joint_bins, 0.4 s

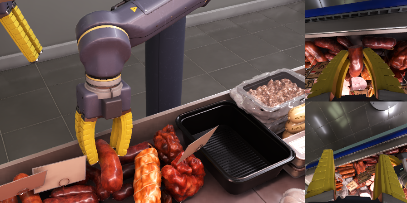R joints 69 51 -75 97 112 -109 80, 593 -346 228, 0 0 -100, 0 100 0, 110. L joints 61 -14 -72 34 75 -85 102, 697 -142 67, 15 -6 -99, -48 87 -12, 38. Camera 1219 -41 587, -80 0 -60, 0 100 0

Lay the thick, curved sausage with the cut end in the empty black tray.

128 128 128 128 128 128 128 255 129 134 129 145 131 116 140 81
